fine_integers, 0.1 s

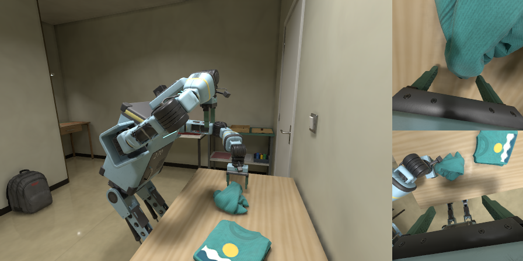R 423 -88 1203, 0 0 -100, 0 -100 0, 110. L 545 53 821, -1 0 -100, -100 1 1, 90. Base. Camera 630 -933 1346, -31 93 -20, 95 31 -2
42283,-8786,120279,31402,6,-22,11000,54462,5342,82133,22084,-22225,-38,9000,0,0,0

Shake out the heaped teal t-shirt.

42272,-8779,120279,31405,6,-27,11000,54653,4542,79833,21834,-22557,56,9000,-11,-13,0
